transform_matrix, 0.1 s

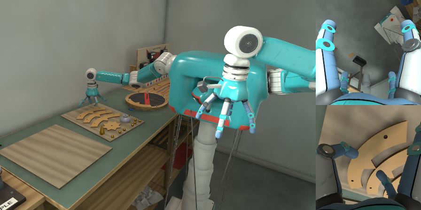R 53 -775 906, 0 -1 -100, 36 93 -1, 47, tips 0 -30 111, 95 0 110, 0 30 111, -96 0 108. L 484 124 1242, 0 0 -100, 0 -100 0, 126, tips 0 73 123, 73 0 123, 0 -73 123, -73 0 123. Base. Camera 1025 177 1504, -83 -40 -40, -46 89 7
right matrix: -0.933 0.360 -0.001 0.053 0.360 0.933 -0.007 -0.775 -0.002 -0.007 -1.000 0.906; gripper: 0.047; thumb: 0.000 -0.030 0.111; index: 0.095 0.000 0.110; middle: 0.000 0.030 0.111; ring: -0.096 0.000 0.108
left matrix: 1.000 0.000 -0.001 0.484 0.000 -1.000 0.000 0.124 -0.001 0.000 -1.000 1.242; gripper: 0.126; thumb: 0.000 0.073 0.123; index: 0.073 0.000 0.123; middle: 0.000 -0.073 0.123; ring: -0.073 0.000 0.123
base: 0.000 0.000 0.000

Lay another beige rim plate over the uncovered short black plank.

right matrix: -0.933 0.359 0.000 0.053 0.359 0.933 -0.007 -0.776 -0.002 -0.007 -1.000 0.902; gripper: 0.046; index: 0.097 0.000 0.108; middle: 0.000 0.029 0.111
left matrix: 1.000 0.000 0.000 0.484 0.000 -1.000 0.000 0.124 0.000 0.000 -1.000 1.242
